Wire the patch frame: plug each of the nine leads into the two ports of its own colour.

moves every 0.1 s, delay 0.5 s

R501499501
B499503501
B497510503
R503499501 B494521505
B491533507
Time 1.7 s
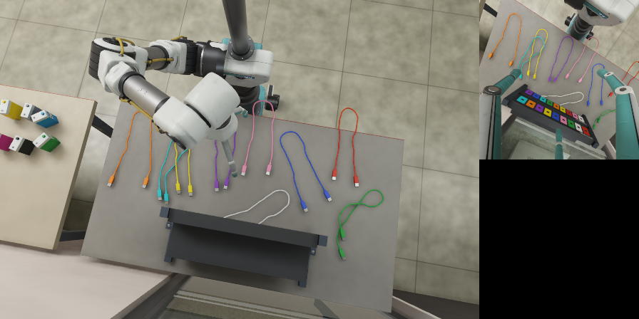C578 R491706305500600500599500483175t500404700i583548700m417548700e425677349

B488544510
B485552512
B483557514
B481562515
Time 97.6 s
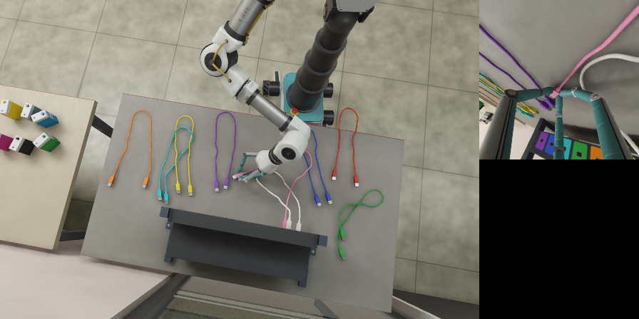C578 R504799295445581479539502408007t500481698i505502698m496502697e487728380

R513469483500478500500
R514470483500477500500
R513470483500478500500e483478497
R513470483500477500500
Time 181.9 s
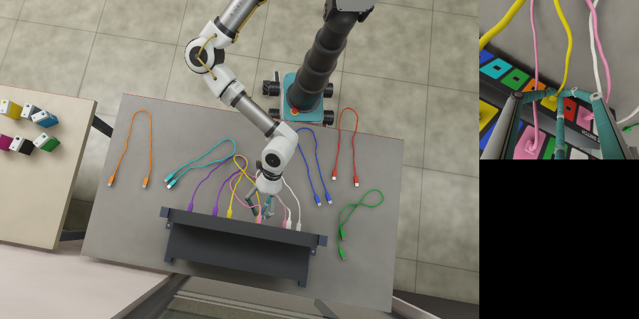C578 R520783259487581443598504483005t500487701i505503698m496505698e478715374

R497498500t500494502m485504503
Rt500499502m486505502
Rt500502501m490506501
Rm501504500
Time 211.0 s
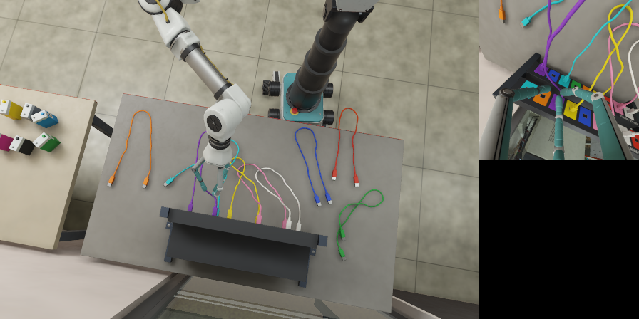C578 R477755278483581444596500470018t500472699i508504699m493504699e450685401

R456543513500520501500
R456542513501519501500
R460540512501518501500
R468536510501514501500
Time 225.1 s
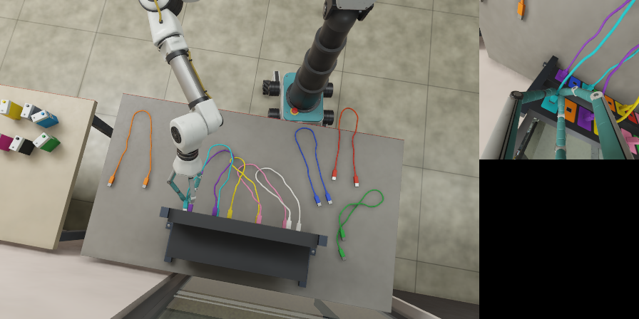C578 R460759270489582444598501482005t500487700i508502698m500506697e451684398

R503499496
hold
Rm501493497
Rm500490496
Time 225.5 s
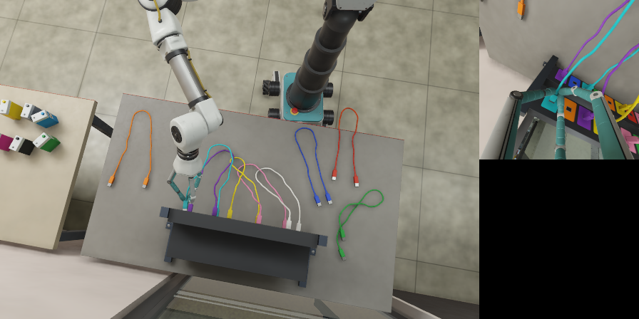C578 R460759270489581443598501482005t500486701i508501698m500504697e450683400

Rm500487495
R504498497m502488496
R506496497m503483496
R505496494m506482495
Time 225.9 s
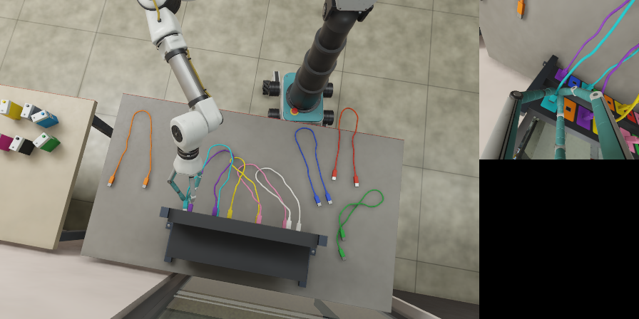C578 R460759270489581443598501482005t500485701i507501698m499504698e450683400

R504496490m506482496
R502496484m506482495
R501496479m507481494
R500496478
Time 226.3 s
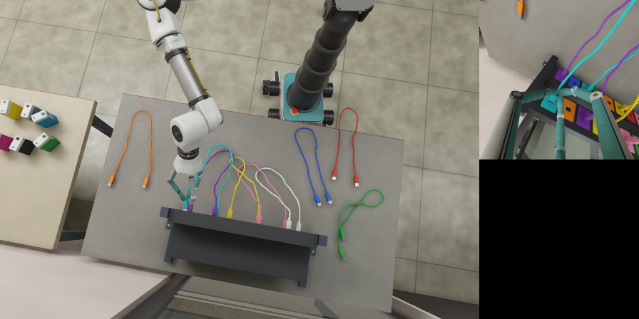C578 R461759271489581443598501482005t500486700i507501698m498505696e450683400

R501496480m500496499
R502497487m499493499
R504498493m498490498
R504500500m500487498
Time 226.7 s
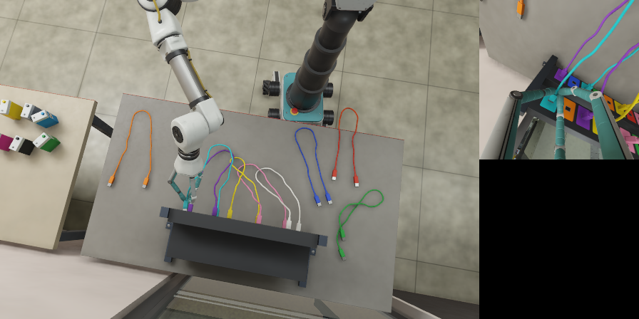C578 R461759270489582444598501482005t500485701i508500698m500503697e451684398

R504500502m502484496
Rm505482495
hold
R504499500
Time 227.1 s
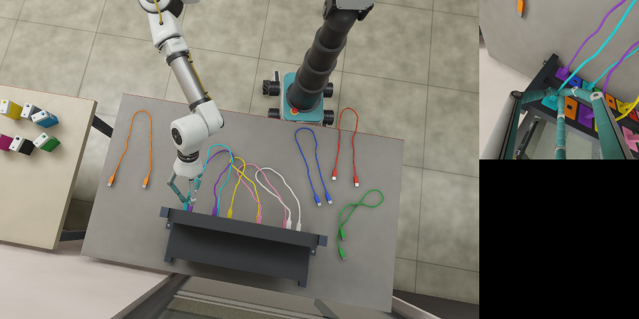C578 R461758269489582443598501481005t500487700i507502698m498506697e451684398

hold
hold
Rt500490500i502503502m497502500
Rt500493498m496503500
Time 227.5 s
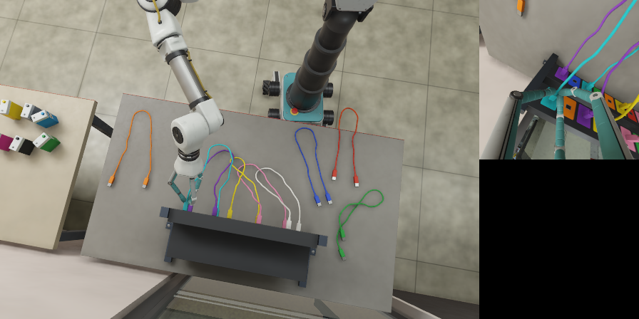C578 R461759269489581442598501482004t500486700i506501698m497504697e450684399

Ri501503501m496503500
Rt500490499m500501500
Rt500490501m500499501
Rt500494501
Rt500500501m499499502
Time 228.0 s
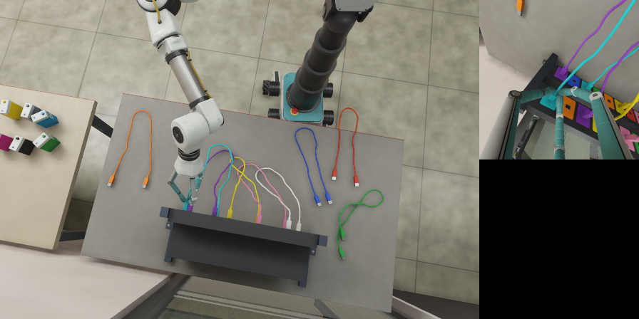C578 R462759269489581442598500483011t500479700i508503700m495505697e450684399

Rm499499501
Rt500501500
hold
hold
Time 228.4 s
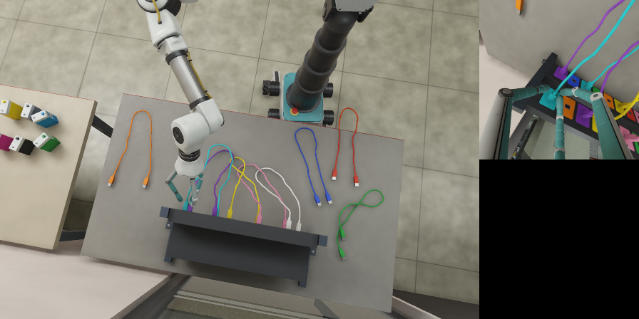C578 R462759269490581442599500483019t500470700i508504700m493505699e450684399

R502490505
R506481509
R520476513500499500500
R537478513500497500500
R553485510500495500500
R563492506500493500500
R569497504500492500500
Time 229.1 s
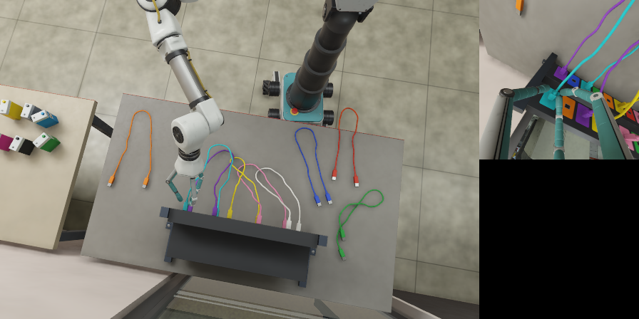C578 R462757270489581442598500483018t500471700i508504700m493504699e450682401

R570499503500492501500
R570499503500492501500
R570499503500492501500
R570499503500492500500e514519477
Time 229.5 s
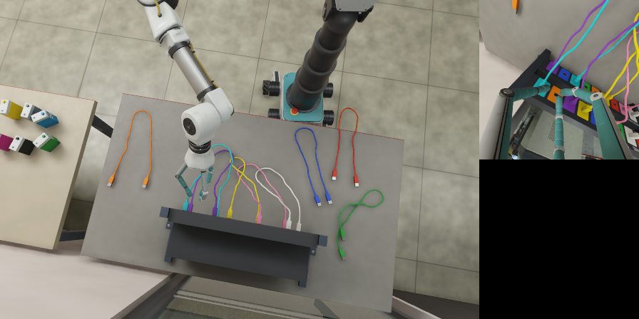C578 R476751273492581442599500487018t500471700i508504700m493504699e450682401

R571499503500493500500e516519474
R570499503500493500500
R571499503500492500500
R570499503500492500500
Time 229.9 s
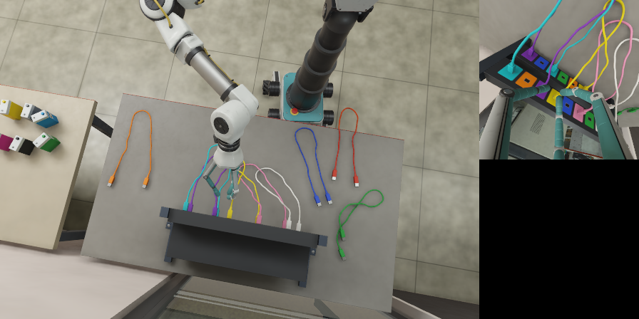C578 R498752274496581441600501496018t500471700i508504700m493504699e453689394

R571499503500492500500
R570500502500492501500
R569503502500492501500
R564515502500492500500
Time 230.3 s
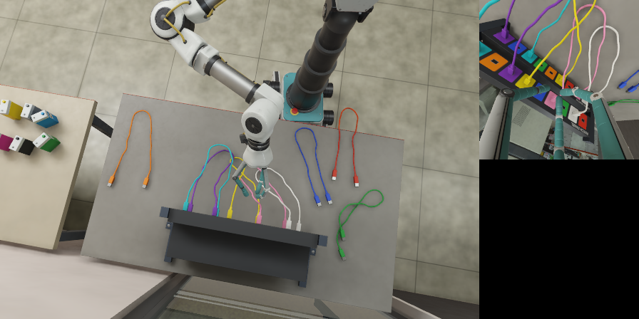C578 R521752274501581441600501504018t500471700i508504700m493504699e460696385

R558529503500492500500
R549543503500492500500
R543551503499492500500
R539556502499492500500
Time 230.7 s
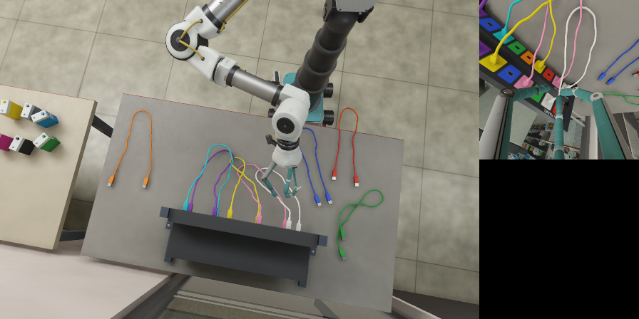C578 R544752275506581442599502513018t500471700i508504700m493504699e470704374

R537558503499492500500
R536557502500493500500
R534556503500493500500
R527547502
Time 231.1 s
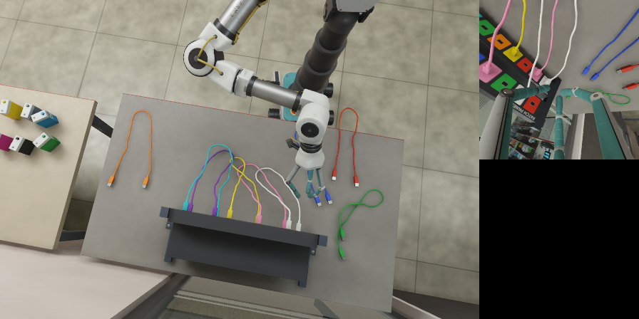C578 R561764275511581443598502522018t500471700i508504700m493504699e480712369

R518538502499496500500e514512502
R510523501
hold
hold
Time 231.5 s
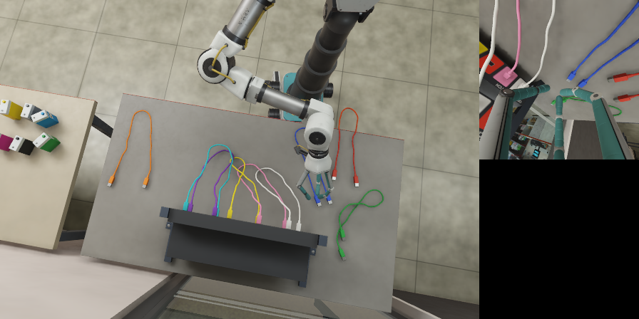C578 R573783276516581444595502530018t500471700i508504700m493504699e488721369

hold
hold
R501506501
R501514502
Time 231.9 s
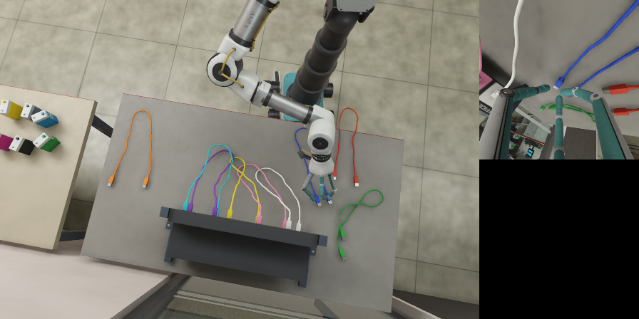C578 R578793276517581444594503533018t500471700i508504700m493504699e492725370

R500519502
R500518501500499501500
R499512501
hold
R501501501500500500500
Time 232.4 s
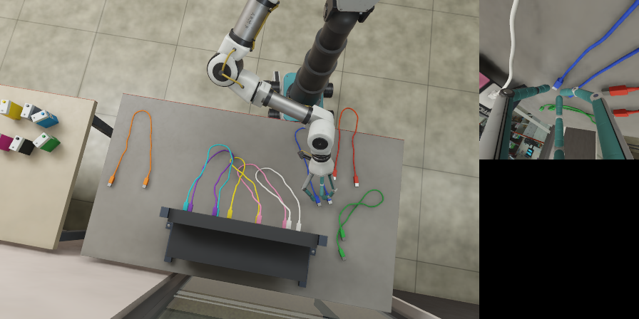C578 R578794276518581444594502533018t500471700i508504700m493504699e493725370

hold
Ri501500501
Ri502501501
Ri503501501
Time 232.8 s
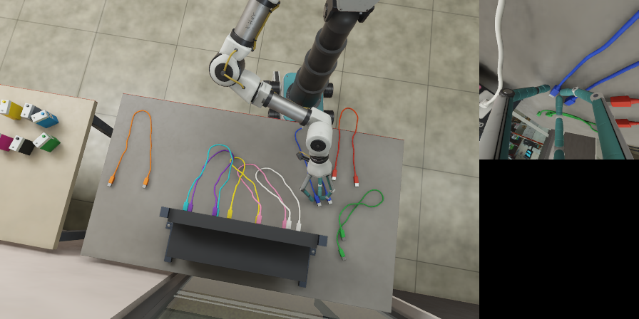C578 R577800276517581444594503534018t500471700i507504699m493504699e494727371

Rt500511500m507496497
Rt500517497i502501501
Rt500519495i491494495
Rt500519494i487492494m506495497
Rt500519494i485489493m509490495
R501499501t500519494i486487493m512485493
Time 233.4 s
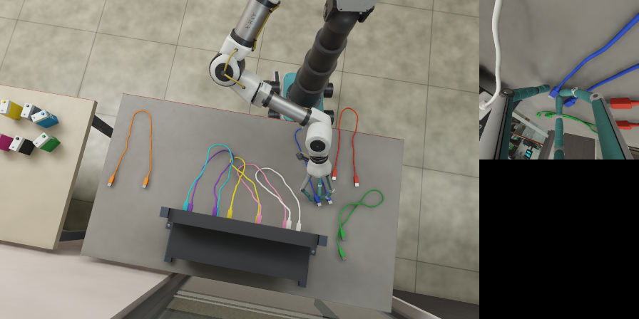C578 R577800276518581444594503534014t500474700i507504699m494503699e494727371

Ri487485492m511483492
Ri488483492m510481492
Ri489482492m509480492
hold
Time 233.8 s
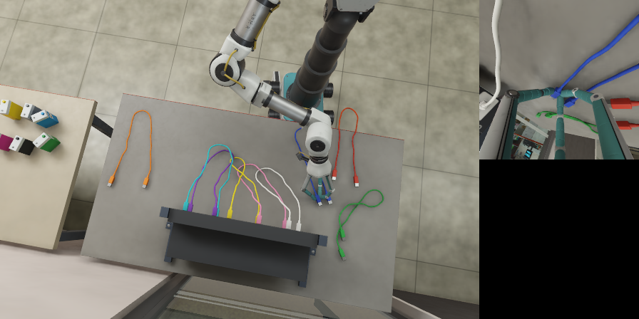C578 R577800276517581444594503534008t500483698i505506699m496506698e494727371

hold
R498494508
R496486514
R496470514500502500500
